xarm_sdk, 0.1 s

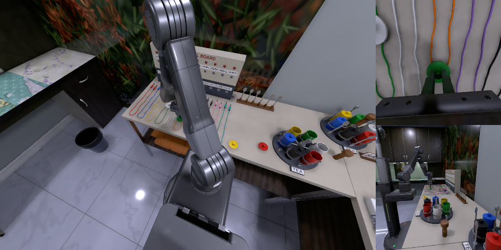R 372 269 25, 0 0 -100, 14 -99 0, 14. Base. Camera -102 28 699, 53 21 -82, 37 -93 0
arm.set_servo_cartesian([371.5, 269.2, 24.7, -179.9, -0.1, 7.8])
arm.set_gripper_position(110)
base.move(0.0, 0.0, 0.0)

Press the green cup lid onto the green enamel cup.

arm.set_servo_cartesian([371.5, 269.3, 24.0, -179.9, -0.1, 7.8])
arm.set_gripper_position(65)
base.move(-0.2, 0.0, 0.0)
